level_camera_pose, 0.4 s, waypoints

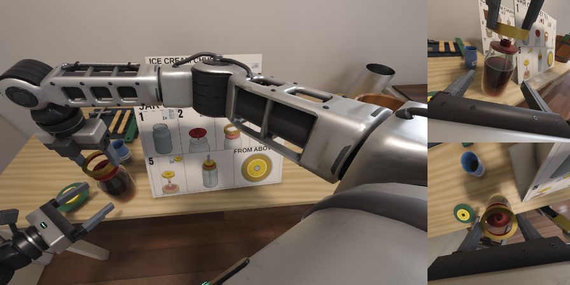R -285 358 248, -1 100 0, 100 1 1, 73. L -318 453 196, 52 21 83, 85 0 -53, 100. Base. Head -29 49. Camera 537, 0 76 65, 100 0 0
R429590312499600500600501501073 L421613299552521583585500447100 B500500500 E500500

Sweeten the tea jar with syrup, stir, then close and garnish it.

R429590312499600500600501501065 L427619309
